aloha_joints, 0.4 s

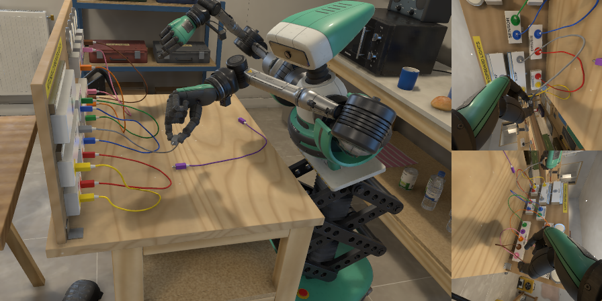R joints 141 78 -83 118 97 -66 -40, 556 -264 183, 66 -25 -71, 35 94 0, 18, tips 15 24 124, 16 70 126, 6 43 74, -10 40 66, -21 39 60. L joints 157 51 -114 122 55 -87 30, 590 242 149, 35 73 -59, -93 36 -11, 1, tips 14 -35 124, 16 -57 125, 7 -45 63, -10 -43 56, -22 -42 51. Torso joints 88. Base. Camera 715 1016 569, -26 -83 -50, -96 25 9
[2.746, 0.889, -1.982, 2.123, 0.958, -1.520, 0.523, 0.01, 0.014, -0.035, 0.124, 0.016, -0.057, 0.125, 0.007, -0.045, 0.063, -0.010, -0.043, 0.056, -0.022, -0.042, 0.051, 2.454, 1.369, -1.452, 2.055, 1.687, -1.144, -0.700, 0.18, 0.015, 0.024, 0.124, 0.016, 0.070, 0.126, 0.006, 0.043, 0.074, -0.010, 0.040, 0.066, -0.021, 0.039, 0.060, 0.088, 0.000, 0.000, 0.000]

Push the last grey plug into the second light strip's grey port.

[2.632, 1.118, -1.812, 2.016, 1.062, -1.029, 0.013, 0.00, 0.017, -0.053, 0.118, 0.019, -0.040, 0.119, 0.007, -0.045, 0.063, -0.011, -0.044, 0.055, -0.021, -0.041, 0.051, 2.455, 1.369, -1.452, 2.055, 1.687, -1.145, -0.699, 0.18, 0.015, 0.024, 0.124, 0.015, 0.070, 0.126, 0.006, 0.043, 0.074, -0.010, 0.040, 0.066, -0.021, 0.039, 0.059, 0.088, 0.000, 0.000, 0.000]
